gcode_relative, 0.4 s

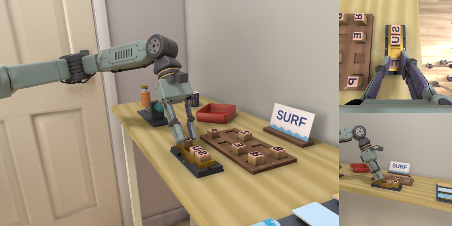R 660 -316 56, -15 -50 -85, -96 28 0, 25. Camera 247 -811 303, 57 77 -28, 79 -61 -7

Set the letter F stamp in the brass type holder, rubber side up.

G91 G1 X-0.3 Y-0.2 Z-3.3 A-0.2 B0.0 C0.0 S39.8
